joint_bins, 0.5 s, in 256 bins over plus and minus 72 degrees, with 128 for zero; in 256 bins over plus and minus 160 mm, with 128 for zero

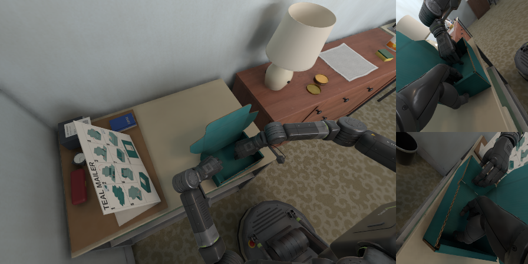R joints 76 0 -80 72 68 -61 -18, 497 157 820, 16 -13 -98, 10 99 -11, 28, tips 15 13 124, 17 70 124, 6 44 74, -10 40 66, -22 39 59. L joints 36 49 -14 82 98 -88 -75, 483 328 839, 13 -20 -97, -13 97 -21, 30, tips 15 -28 123, 21 -72 125, 4 -73 125, -13 -73 122, -28 -70 109. Torso joints 243. Base. Camera 308 523 1629, 43 -25 -87, -45 -89 4

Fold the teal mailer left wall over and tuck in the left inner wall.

128 128 128 128 128 128 128 84 128 128 128 127 136 129 128 128 128 128 128 128 128 128 128 126 127 132 124 135 127 124 21 128 121 126 128 134 127 128 132 127 128 130 128 128 130 128 128 128 128 128
